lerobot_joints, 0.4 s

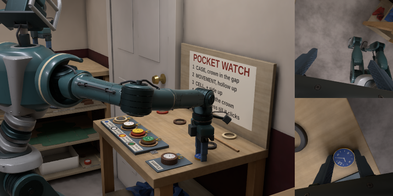R joints 106 88 -118 92 -90 79 -143, 373 -540 13, 0 0 -100, -54 -84 0, 43. L joints 13 116 23 125 -48 102 -138, 264 322 289, 0 0 -100, 0 -100 0, 110. Torso joints 367. Base. Camera -551 -1231 564, 67 69 -29, 72 -70 -1
{"right_j1.pos": 106.3, "right_j2.pos": 88.3, "right_j3.pos": -117.7, "right_j4.pos": 92.0, "right_j5.pos": -90.0, "right_j6.pos": 78.8, "right_j7.pos": -143.4, "right_grip.pos": 39, "left_j1.pos": 12.6, "left_j2.pos": 115.6, "left_j3.pos": 22.7, "left_j4.pos": 124.9, "left_j5.pos": -48.0, "left_j6.pos": 101.7, "left_j7.pos": -138.1, "left_grip.pos": 100, "t1.pos": 366.7, "forward.pos": 0.0, "left.pos": 0.0, "turn_left.pos": 0.0}

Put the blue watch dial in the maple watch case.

{"right_j1.pos": 108.5, "right_j2.pos": 89.1, "right_j3.pos": -114.1, "right_j4.pos": 96.2, "right_j5.pos": -90.4, "right_j6.pos": 84.5, "right_j7.pos": -134.5, "right_grip.pos": 29, "left_j1.pos": 12.7, "left_j2.pos": 115.5, "left_j3.pos": 22.7, "left_j4.pos": 124.9, "left_j5.pos": -48.0, "left_j6.pos": 101.8, "left_j7.pos": -138.2, "left_grip.pos": 100, "t1.pos": 366.8, "forward.pos": 0.0, "left.pos": 0.0, "turn_left.pos": 0.0}
